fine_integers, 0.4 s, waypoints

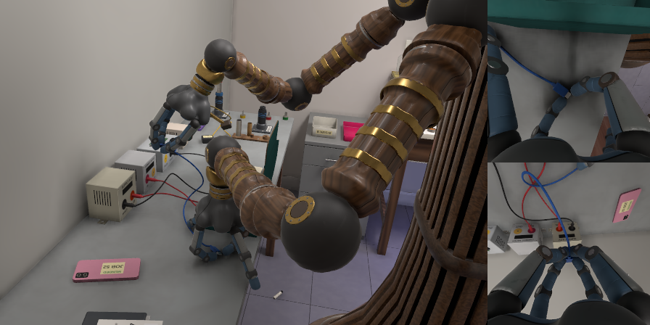R 693 17 1015, 49 15 -86, 58 68 45, 11, tips 0 -8 178, 10 1 179, 1 22 179, -19 -2 177. L 499 176 801, 0 0 -100, -70 -71 0, 18, tips 0 19 163, 146 0 158, 0 -19 163, -146 0 157. Base. Camera 329 1040 1465, 13 -90 -42, -98 -17 5
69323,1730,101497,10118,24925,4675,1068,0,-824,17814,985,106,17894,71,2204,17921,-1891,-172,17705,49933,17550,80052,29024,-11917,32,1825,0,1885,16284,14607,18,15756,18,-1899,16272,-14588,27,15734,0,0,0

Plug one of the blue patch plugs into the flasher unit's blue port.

69928,831,103034,12097,22905,1784,0,0,375,17114,-915,6,16694,-29,304,16821,-391,28,16905,49942,17597,80050,29022,-11915,38,1894,0,1898,16288,14542,18,15733,18,-1909,16274,-14621,29,15703,17,1,-1
